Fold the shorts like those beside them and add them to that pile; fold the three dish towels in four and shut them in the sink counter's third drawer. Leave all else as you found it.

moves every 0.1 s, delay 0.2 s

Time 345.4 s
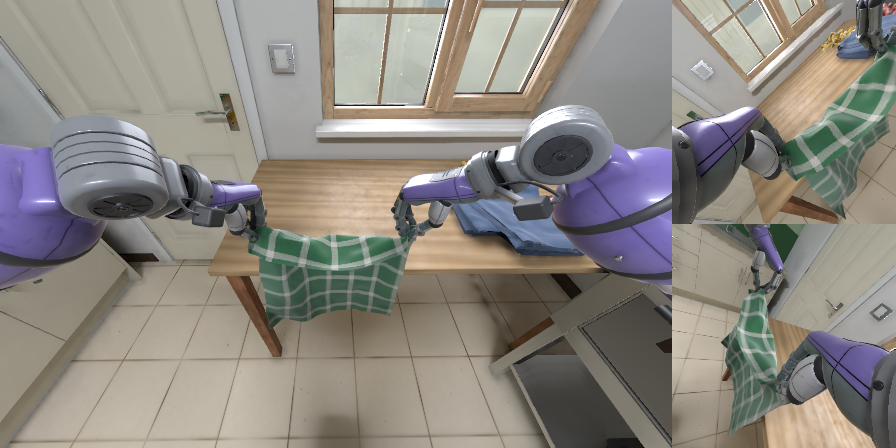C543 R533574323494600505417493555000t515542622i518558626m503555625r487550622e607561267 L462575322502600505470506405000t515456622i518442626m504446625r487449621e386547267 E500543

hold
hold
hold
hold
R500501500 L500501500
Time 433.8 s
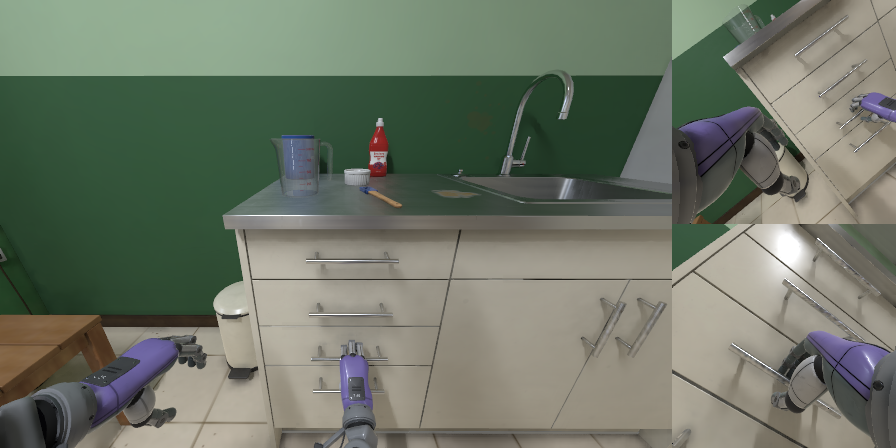C520 R507636361500552585500415552030t515525624i521569625m504569625r488570622e549612248 L439592313507593537482538409052t515486624i521420625m504420625r487419622e377565221 E500520

hold
Rt500504500i500495500m500495500r500495500
hold
Rt500504500i500495500m500495500r500495500
Rt500504500i500495500m500495500r500495500
Ri500495500m500495500r500495500
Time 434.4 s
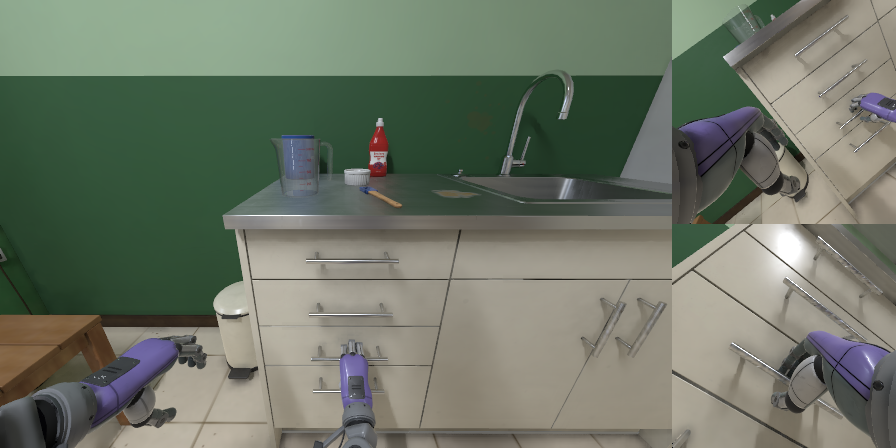C520 R507636361500553585500415553024t515527624i521566625m504566625r488566622e549612248 L439592313507593537482538409052t515486624i521420625m504420625r487419622e377565221 E500520

Rt500504500i500495500m500495500r500495500
Rt500504500i500495500m500495500r500495500
Rt500504500i500495500m500495500r500495500
Rt500504500i500494500m500495500r500495500
Rt499504500i500494500m500495500r500494500
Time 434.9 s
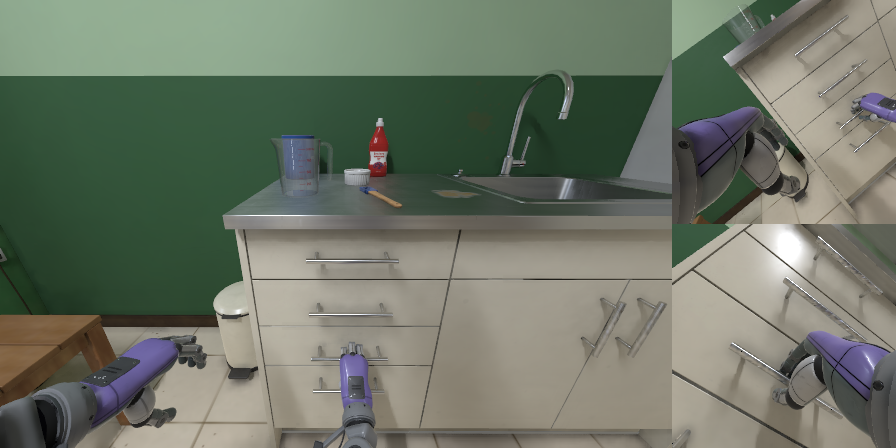C520 R507636361500553585500415553011t515532624i521558626m504558625r488559622e549612248 L439592313507593537482538409052t515486624i521420625m504420625r487419622e377565221 E500520

Rt499504500i500494500m500495500r500495500
Rt500504500i500498500m500496500
Rt500504500i500499499
Rt500505500i500498498
Rt501506498i499490497m500498499r500498499
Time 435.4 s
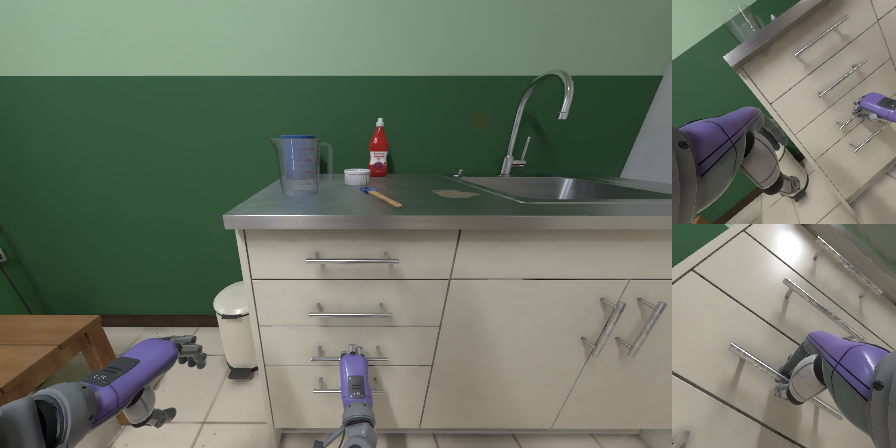C520 R507636361500552585500415552000t515538625i521555627m504551626r487552622e549612248 L439592313507593537482538409052t515486624i521420625m504420625r487419622e377565221 E500520

Rt502517493i499484494m501495497r500497499
Rt503527487i498478491m501493496r501496498
Rt503527486m501493496r501495498
Rt503526487i497479491
hold
hold
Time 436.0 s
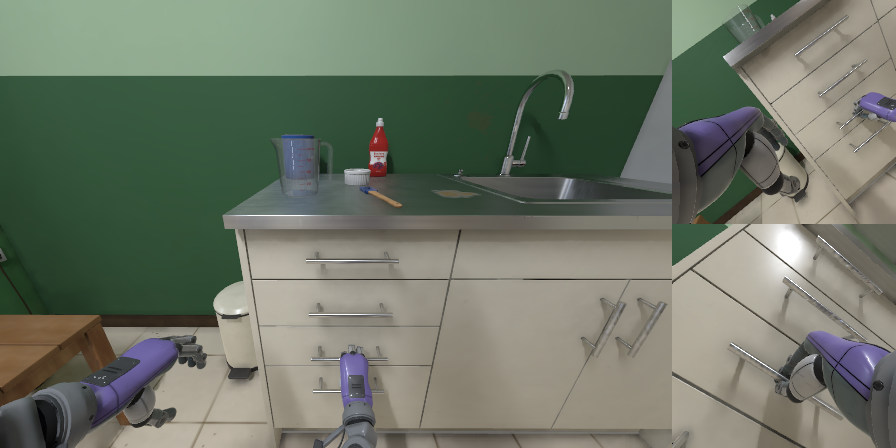C520 R507636361500553585500415553000t515540623i521552626m505546623r488549621e549611248 L439592313507593537482538409052t515486624i521420625m504420625r487419622e377565221 E500520

R500502496
R500502494
R499502493
R499502491
R499502487
R500502482
R500502480
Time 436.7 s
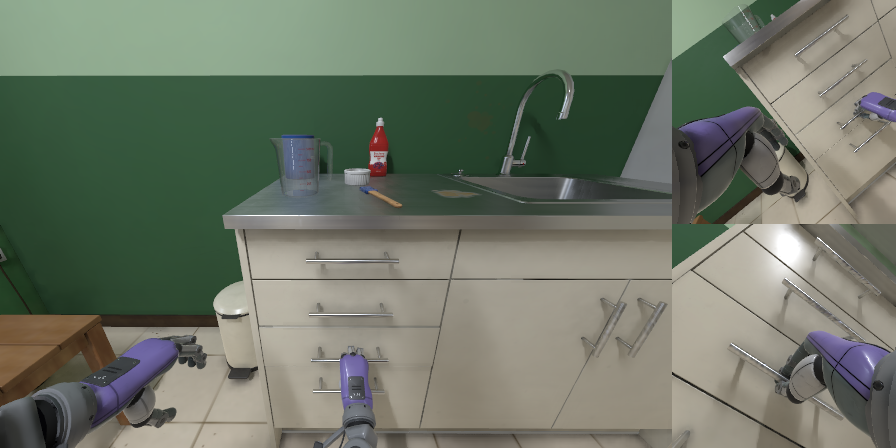C520 R507636359500552585500415552000t515541623i521552626m505547623r488550621e550612246 L439592313507593537482538409052t515486624i521420625m504420625r487419622e377565221 E500520

R500502480
R500502482
R500502483
R499502483
R499502484
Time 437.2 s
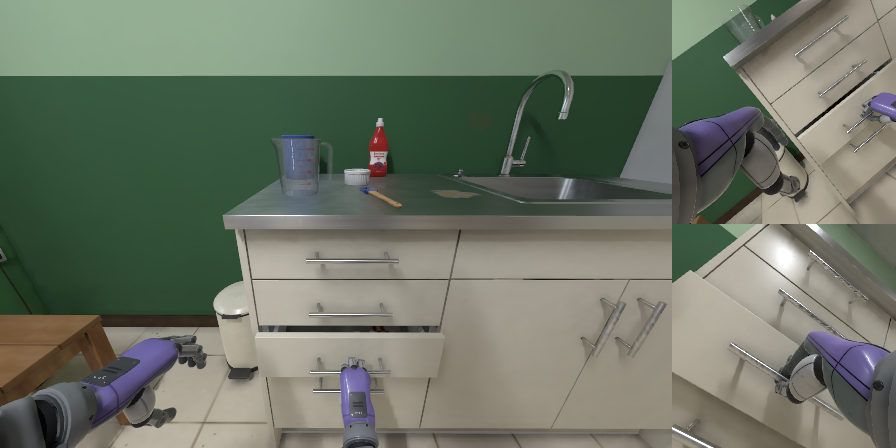C520 R507636351500553585500415553000t515541623i521552626m505546623r488549621e552615238 L439592313507593537482538409052t515486624i521420625m504420625r487419622e377565221 E500520

R500502490
R500502495
hold
hold
B496500500
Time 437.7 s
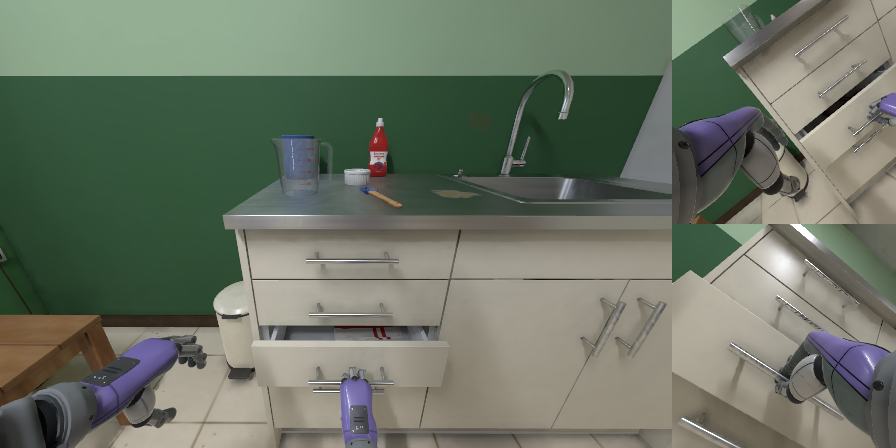C520 R507636346500553585500415553000t515541623i521552626m505546623r488549621e553615235 L439592313507593537482538409052t515486624i521420625m504420625r487419622e377565221 E500520

B485500500
B470500500
B457500500
B447500500
B441500500
B441500500
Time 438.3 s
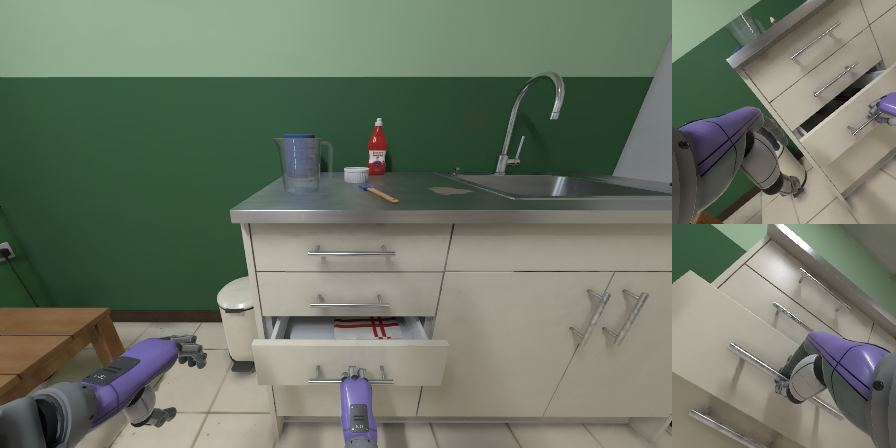C520 R507636346500553585500415553000t515541623i521552626m505546623r488549621e553615232 L439592313507593537482538409052t515486624i521420625m504420625r487419622e377565218 E500520

B448500500
B458500500
B470500500
B486500500
hold
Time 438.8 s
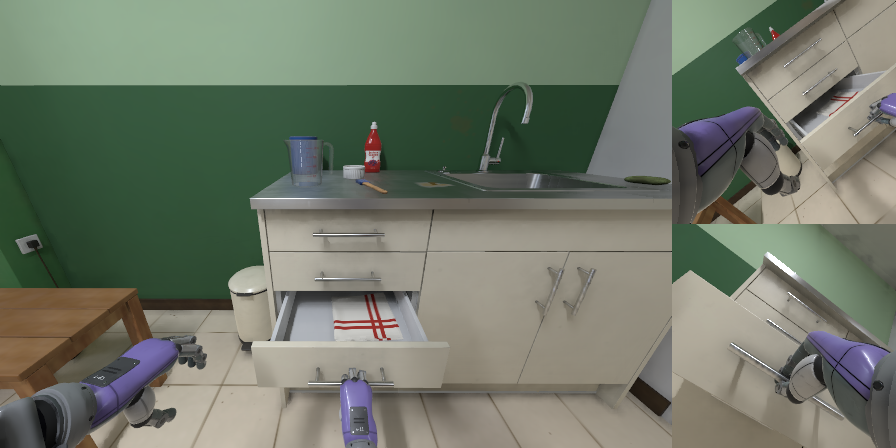C520 R507636346500552585500415552000t515540623i521552626m505546623r488549621e553616234 L439592313507592537482538409052t515486624i521420625m504420625r487419622e377566220 E500520

hold
Rt502526488r500498499
hold
hold
R500500494500500500500
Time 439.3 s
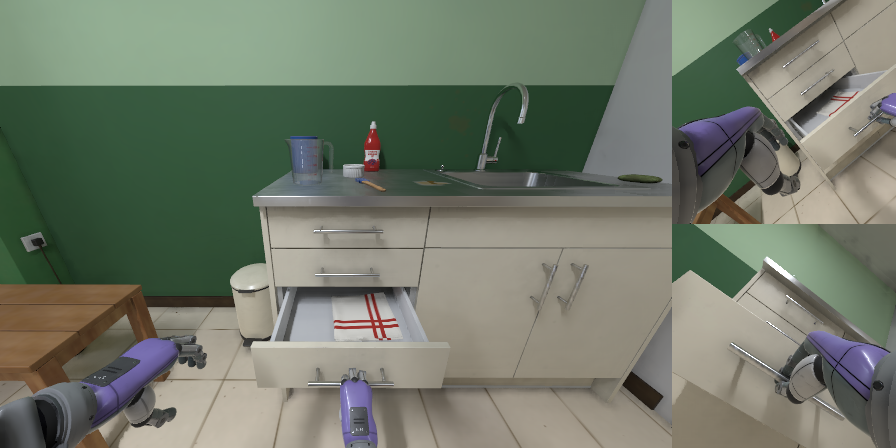C520 R506636345500553585500415553000t515540623i521551626m505546623r488548621e553616235 L439592313507593537482538409052t515486624i521420625m504420625r487419622e377566221 E500520

R500500488
R500500484
R500500484
R500501484
R500500484
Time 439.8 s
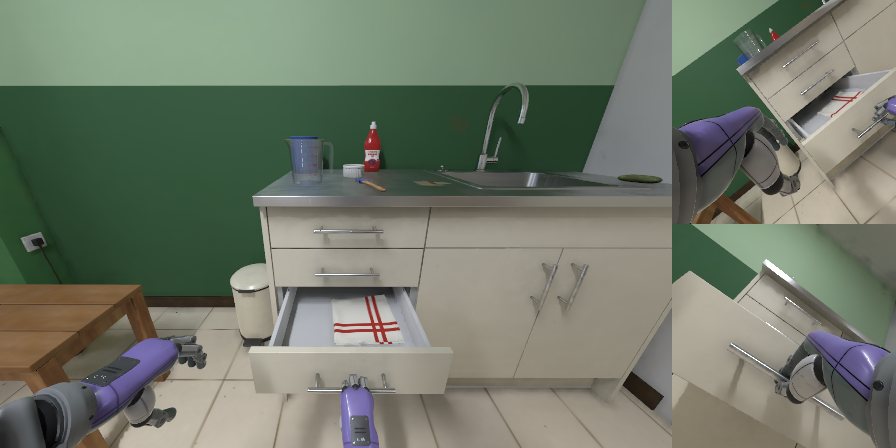C520 R506636339499553585500415553000t515540623i521551626m505546623r487549621e555616230 L439592313507593537482538409052t515486624i521420625m504420625r487419622e377565221 E500520

R500500483
R500500484
R500500490
hold
hold
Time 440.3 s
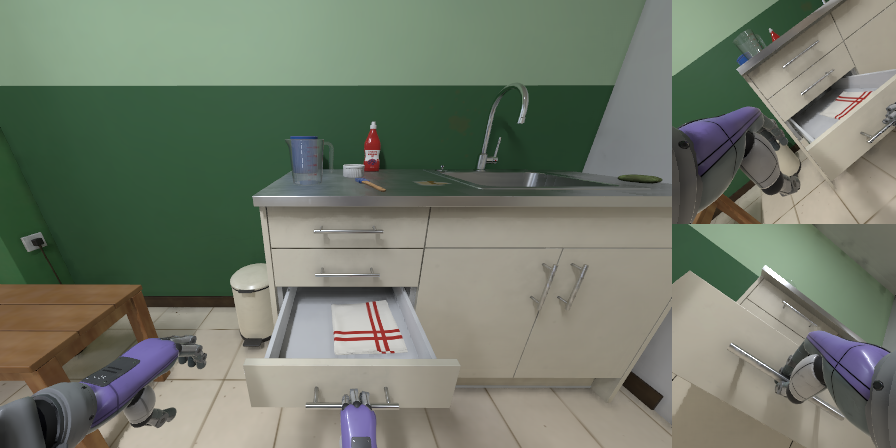C520 R506636333499553585500415553000t515540623i521551626m505546623r487549621e556617224 L439592313507593537482538409052t515486624i521420625m504420625r487419622e377565221 E500520

R500500494
R500501489
R500501485
R500500486
R500500491
hold
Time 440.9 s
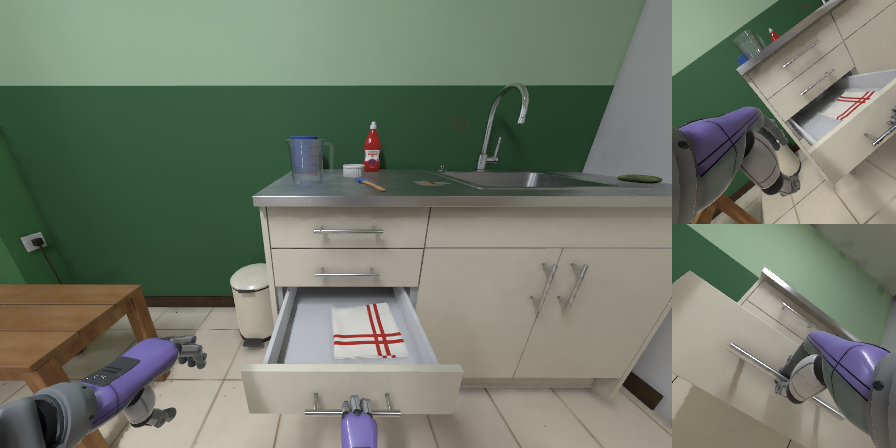C520 R506636328499553585500415553000t515540623i521551626m505546623r487549621e558617221 L439592313507593537482538409052t515486624i521420625m504420625r487419622e377565221 E500520

hold
R500500494
R500500488
R500500485
R500500486
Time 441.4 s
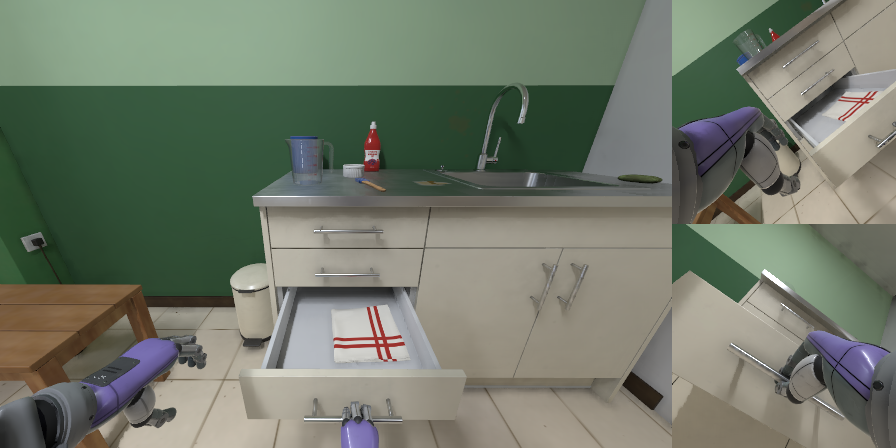C520 R506636326499553585500415553000t515540623i521551626m505546623r487549621e558617218 L439592313507593537482538409052t515486624i521420625m504420625r487419622e377565221 E500520

R500500491
hold
hold
Rt501527488i498481492
R500500498
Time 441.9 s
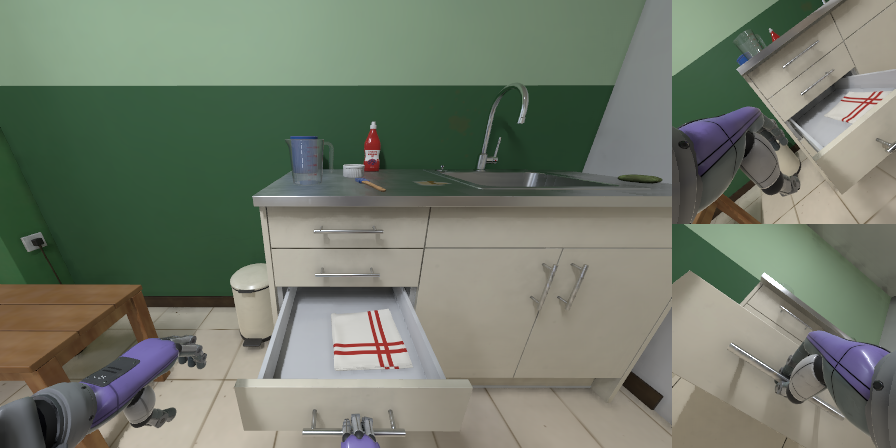C520 R506636322499553585500415553000t515540624i521551626m505546623r487549621e559617216 L439592313507593537482538409052t515486624i521420625m504420625r487419622e377565221 E500520

R500501494
R500501489
R500500486
R500500486
R501500491
hold
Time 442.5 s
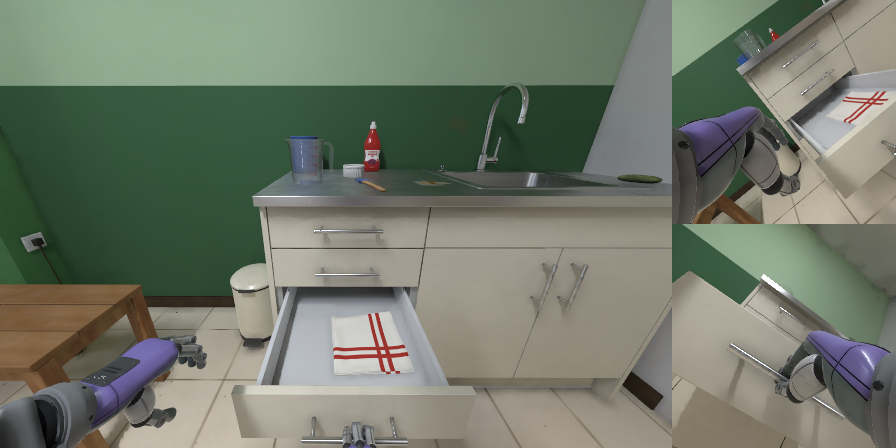C520 R506636317499553585501415553000t515540624i521551626m505546623r487549621e560616212 L439592313507593537482538409052t515486624i521420625m504420625r487419622e377565221 E500520

hold
hold
R500501494
R500501489
R500500485
R501500486
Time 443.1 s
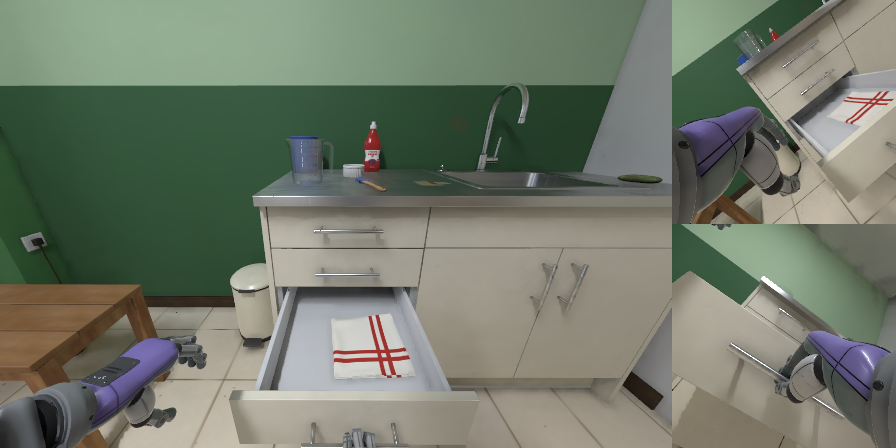C520 R506636315499552585500415552000t515540624i521551626m505546623r487549621e561616211 L439592313507593537482538409052t515486624i521420625m504420625r487419622e377565221 E500520

R501500491
hold
hold
hold
R500500494
R501500488
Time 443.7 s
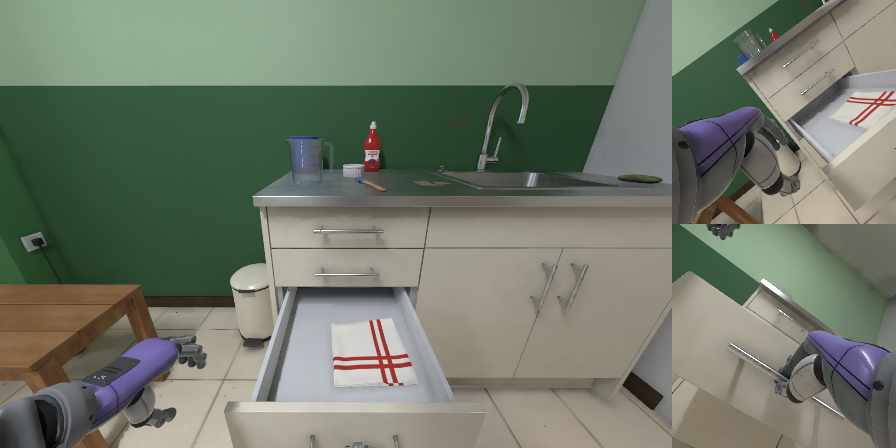C520 R506636311499553585500415553000t515540624i521551626m505546623r487549621e562615208 L439592313507593537482538409052t515486624i521420625m504420625r487419622e377565221 E500520

R501500485
R501500487
R501500492
hold
hold
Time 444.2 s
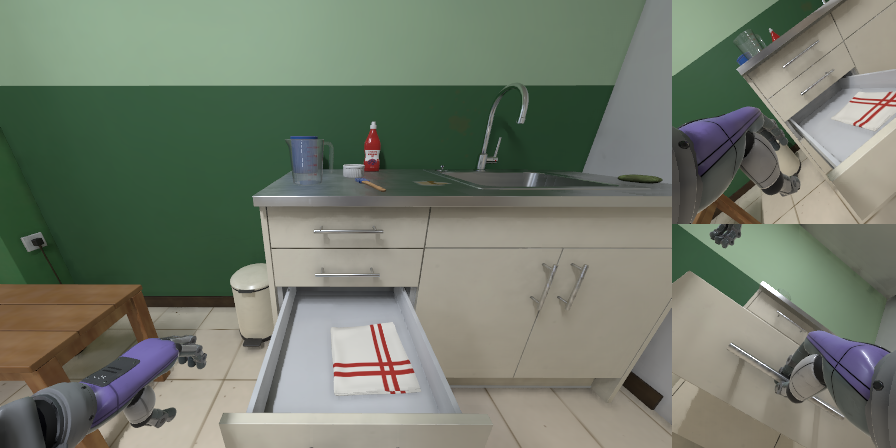C520 R506636306499553585500415553000t515540624i521551626m505546623r487549621e563615204 L439592313507593537482538409052t515486624i521420625m504420625r487419622e377565221 E500520

hold
R501500499t500514494i499490496m500498499r500499500
Rt499500500i500499500m500499500r500499500
Rt500499500i500501500m500501500r500501500
Rt500498500i499501500m500502500r500502499
Rt500499500i499501500m500503500r500503500
R500501499t499498500i500502500m500503500r500503500
Rt499492500i500512498m500511501r500511500
Rt499484500i500517498m500514501r500517501
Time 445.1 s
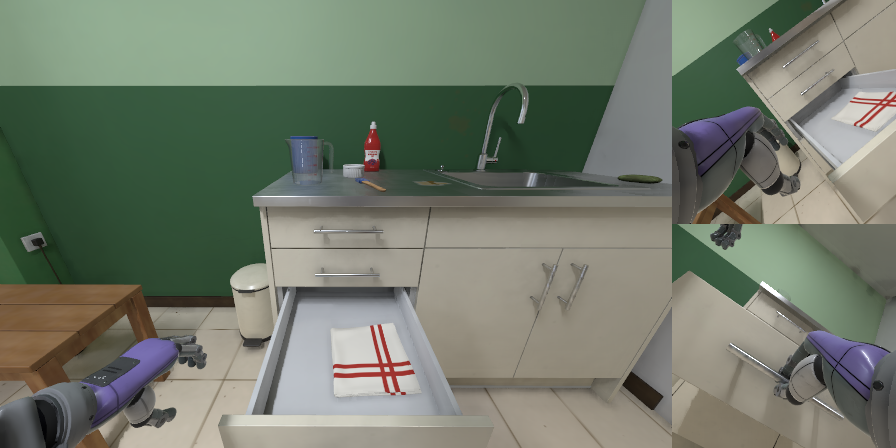C520 R506636306500552585500415552000t516537624i521554627m505549623r487552621e563615204 L439592313507593537482538409052t515486624i521420625m504420625r487419622e377565221 E500520

Ri500518497m499518502r501513500
Rt500492500i500510499m499513501r500510500
Rt500499500i500502501r500505500
hold
hold
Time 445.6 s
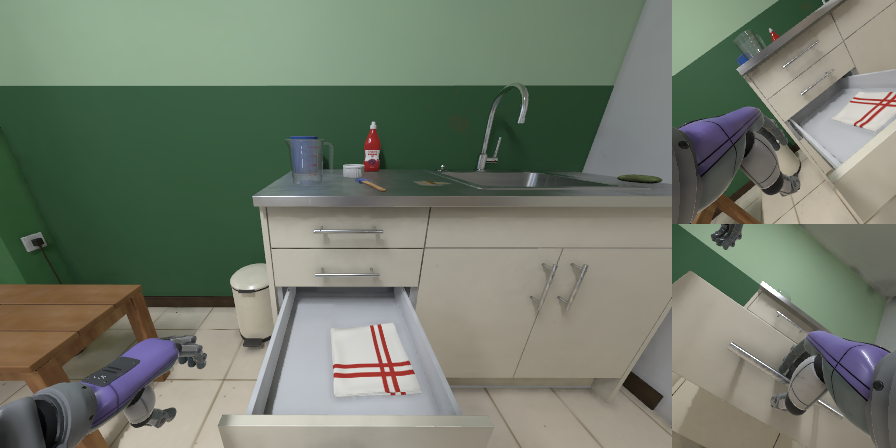C520 R506636305500553585500415553034t515522624i521572625m505569625r487569621e563614204 L439592313507593537482538409052t515486624i521420625m504420625r487419622e377565221 E500520

hold
R500498497t500499500m500501500r500501500
R500495492i500501500
R500493488m500502500r500501500
R500492487r500501500
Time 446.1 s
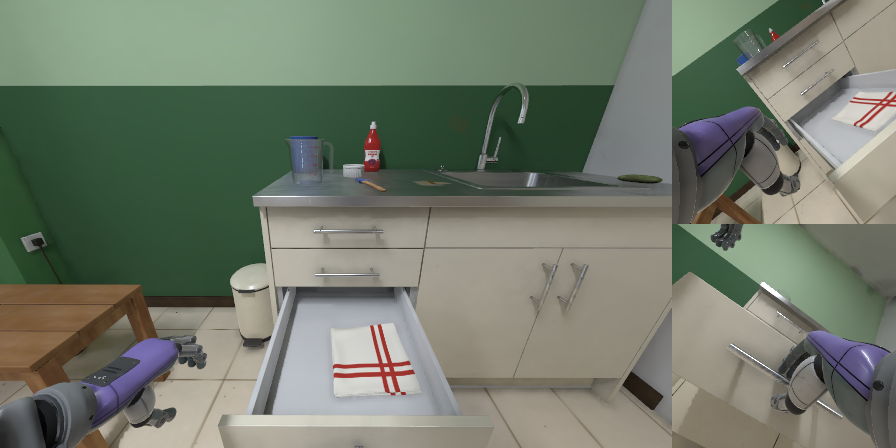C520 R506635304500553585500415553034t515522624i521571626m504571625r487572622e564614203 L439592313507593537482538409052t515486624i521420625m504420625r487419622e377565221 E500520

R500492487t501499500i500501500r500501500
R500492487r500501500
R502485491498500500500t500497500i500502500m500502500r500502500
R505474498495500500500
R507465503492500499500t500497500i500503500m500503500r500503500
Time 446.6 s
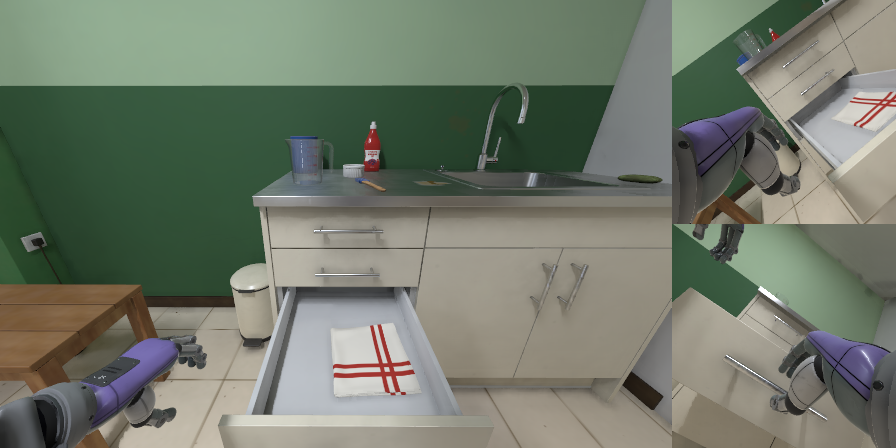C520 R507630297500554584500416554037t515521624i521573626m504573625r487574622e566612197 L439592313507593537482538409052t515486624i521420625m504420625r487419622e377565221 E500520

R508461505491500499500
R508461504492500499500t500497500i500503500m500503500r500503500
R508462504492501499500e494503503
R510466513491501500500t500496500i500504500m500504500r500504500e496507520
R512474527490500500500e498511540
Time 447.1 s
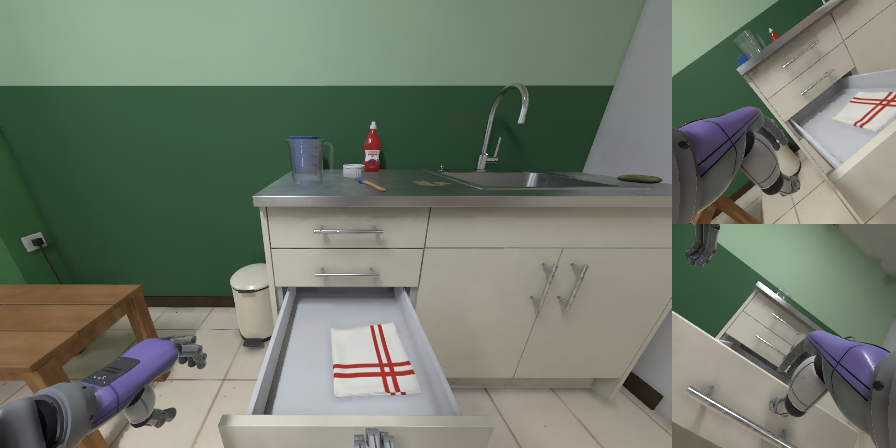C520 R511611299501566575500425566046t515517624i521577626m504577625r487577622e562612192 L439592313507593537482538409052t515486624i521420625m504420625r487419622e377565221 E500520

R514479538490499500500t500496500i500504500m500504500r500504500e498512554
R514482541490499500500e498509560
R514481542489500500500t500496500i500503500m500503500r500504500e497504564
R513481540489500500500e497498563
R514481540489500500500t500496500i500504500m500504500r500504500e497493561
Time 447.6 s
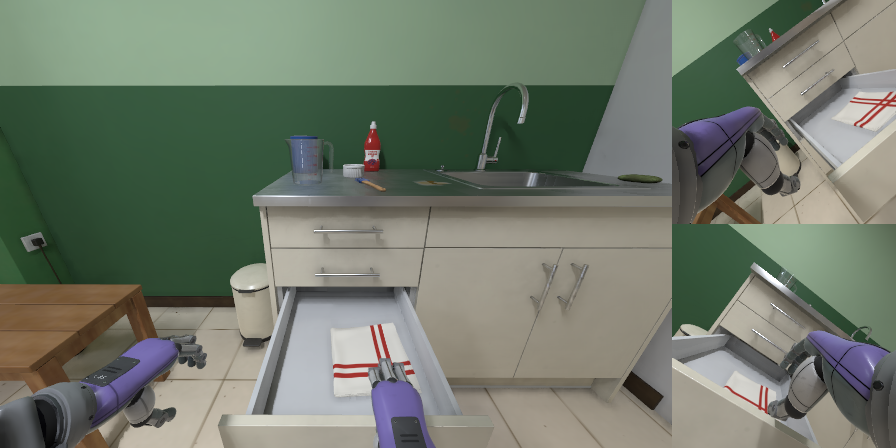C520 R519599319500580560500440580056t515511624i521582626m504582625r487583622e561616220 L439592313507593537482538409052t515486624i521420625m504420625r487419622e377565221 E500520

R515481541489500500500e497488559
R511484532492500500500e497488546
R505492516
hold
hold
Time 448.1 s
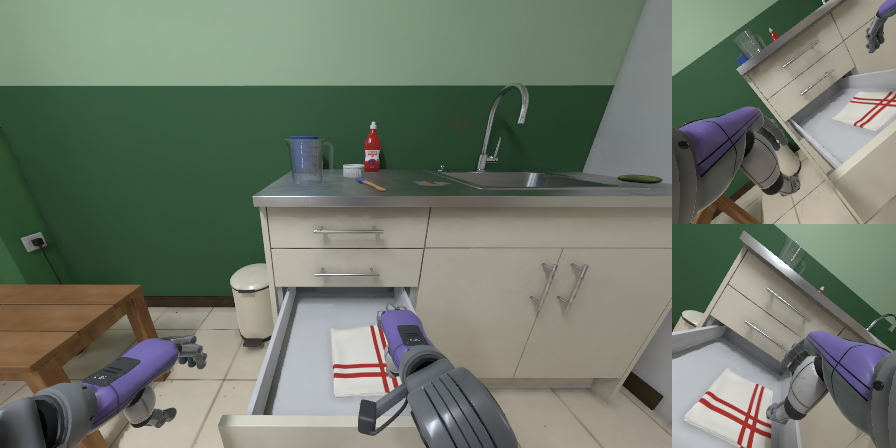C520 R524592333500587549499451587063t515508624i521585626m504586625r487586622e560612245 L439592313507593537482538409052t515486624i521420625m504420625r487419622e377565221 E500520

R500500499500500500500
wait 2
R500499500 L500499500
R500495500e496497498 L500495500e501499499
R500490500e492492495 L500490500e503497498
R500486500e492487493 L500486499e503494497
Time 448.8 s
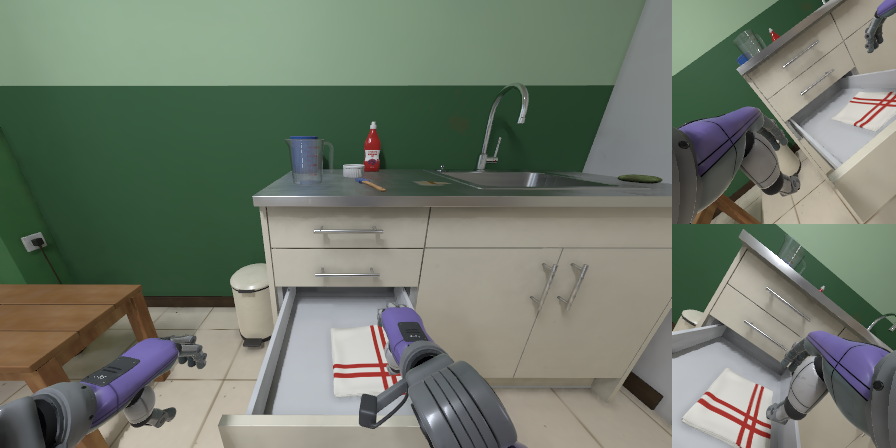C520 R524592333500587549499451587063t515508624i521585626m504586625r487586622e559612245 L439591313507593537482538409052t515486624i521420625m504420625r487419622e377566221 E500520

R500483500e493483493 L500483499e503490497
R500479500e493478493 L500479500501500500500e503485497
R500476500501500500500e494476494 L500476500e503483498
R500472500e493476497 L500472500e502481500
R500475500e494476497 L500475500e502482500
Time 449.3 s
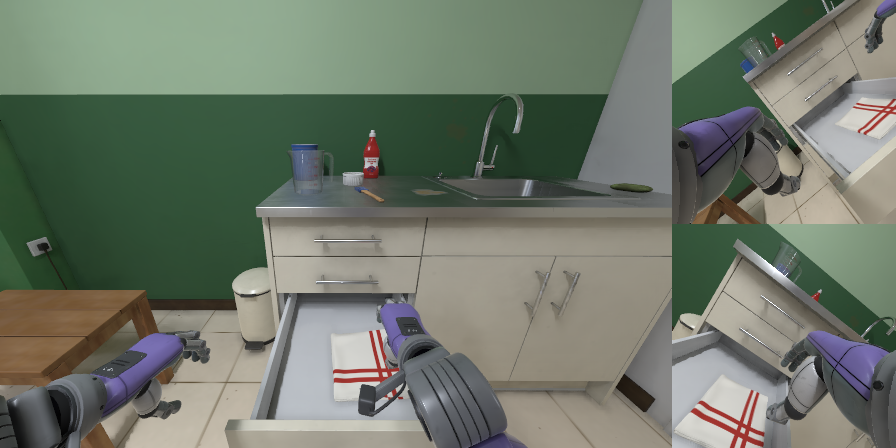C520 R524592337500587549499451587063t515508624i521585626m504586625r487586622e555613246 L439592317507592538482539410052t515486624i521420625m504420625r487419622e378570223 E500520

R500478500e495477497 L500478500e503483499
R500479500e496477497 L500479500e503483499
R500479500e497477496 L500479500e503483499
R500480500e497477496 L500480500e503483499
R500479500e497478497 L500479500e503483499
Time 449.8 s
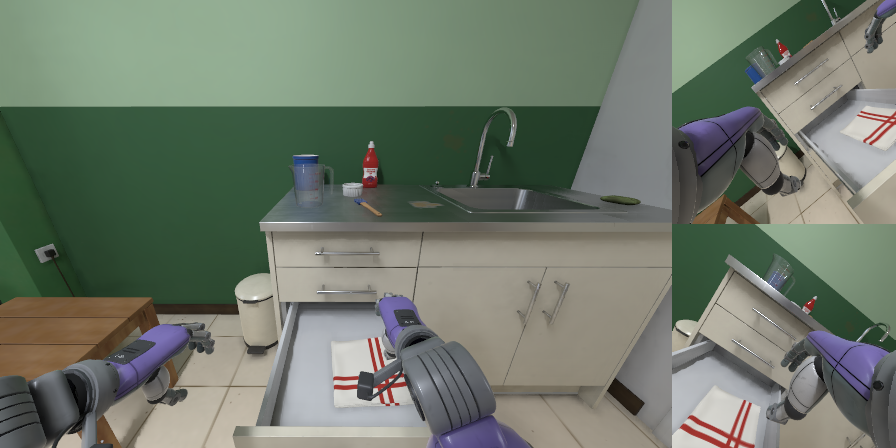C520 R524592341500587550499450587063t515508624i521585626m504586625r487586622e553614248 L439592321507592538482539410052t515486624i521420625m504420625r487419622e380574227 E500520

R500479500e497478497 L500479501e502483499
R500481500e498478497 L500480501e502483499
R500480500e497478498 L500479500e502482499
R500479500e497478498 L500479500e502483499
R500478500e497478499 L500479500e502482500
